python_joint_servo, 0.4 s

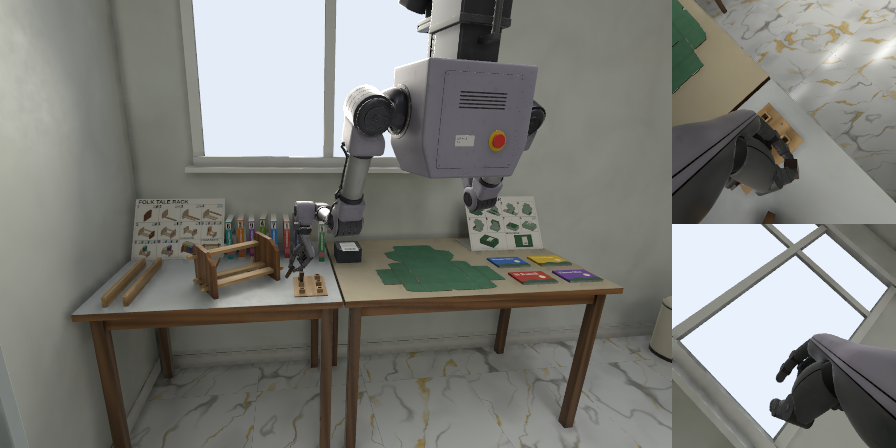R joints 31 12 132 5 -74 0, 578 -315 1440, 78 -12 -61, 63 11 77, 11, tips 15 28 124, 22 65 125, 5 43 74, -11 40 66, -27 38 59. L joints 20 0 67 -3 -92 -106, 468 334 890, 9 62 -78, 27 73 62, 0, tips 14 -38 124, 21 -58 126, 5 -45 63, -12 -43 56, -28 -39 52. Torso joints 638. Base. Camera -797 557 1438, 92 -28 -28, -29 -96 2
right.servo_j([0.546, 0.210, 2.300, 0.090, -1.297, -0.004])
right.gripper.move(0.011)
right.move_thumb(0.015, 0.028, 0.124)
right.move_index(0.022, 0.065, 0.125)
right.move_middle(0.005, 0.043, 0.074)
right.move_ring(-0.011, 0.040, 0.066)
right.move_little(-0.027, 0.038, 0.059)
left.servo_j([0.347, 0.000, 1.173, -0.055, -1.610, -1.848])
left.gripper.move(0.000)
left.move_thumb(0.014, -0.038, 0.124)
left.move_index(0.021, -0.058, 0.126)
left.move_middle(0.005, -0.045, 0.063)
left.move_ring(-0.012, -0.043, 0.056)
left.move_little(-0.028, -0.039, 0.052)
torso.move(0.638)
base.move(0.000, 0.000, 0.000)

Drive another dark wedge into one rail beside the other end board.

right.servo_j([0.546, 0.209, 2.300, 0.088, -1.297, -0.005])
right.gripper.move(0.012)
right.move_little(-0.027, 0.038, 0.060)
left.servo_j([0.278, 0.076, 1.329, 0.038, -1.504, -1.424])
left.move_thumb(0.019, -0.054, 0.118)
left.move_index(0.019, -0.041, 0.118)
left.move_ring(-0.012, -0.042, 0.056)
left.move_little(-0.027, -0.040, 0.051)
